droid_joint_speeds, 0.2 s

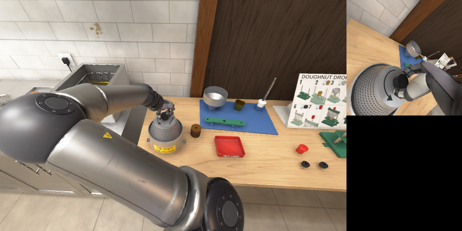R joints 128 -18 -58 117 -150 30 -130, 342 -448 191, 0 0 -100, -30 -95 -1, 29, tips 13 18 104, 20 60 105, 5 60 105, -8 33 53. Torso joints 831. Base. Head -61 45. Camera 90 -73 647, 35 -62 -71, -87 -49 0

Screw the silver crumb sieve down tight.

[-0.81, 0.11, -0.62, -0.87, 0.06, 1.72, 1.70, 0.82, 0.001, 0.005, 0.002, -0.001, -0.006, 0.001, 0.001, -0.006, 0.004, 0.000, 0.000, -0.007, 0.000, 0.000, 0.000, 0.00, 0.00, 0.00]
